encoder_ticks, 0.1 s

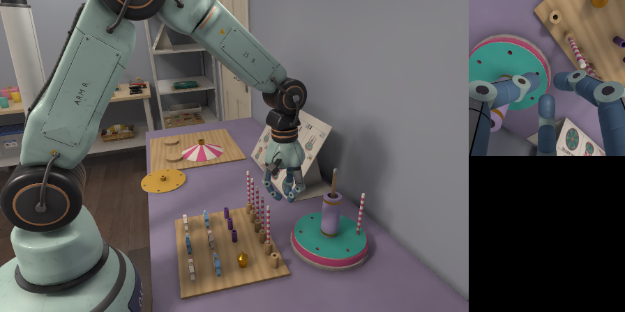R joints -4 21 106 -2 45 -103, 471 33 206, 3 -1 -100, -31 95 -2, 17, tips 0 -17 146, 15 8 147, -15 8 147. Torso joints 304. Base. Camera 186 -549 616, 24 87 -42, 96 -29 -5
1999,2293,3258,2029,2560,877,17,0,-17,146,15,8,147,-15,8,147,304,0,0,2048

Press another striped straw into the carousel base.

1973,2271,3320,2035,2537,916,17,0,-16,147,15,8,147,-15,8,147,304,0,0,2048
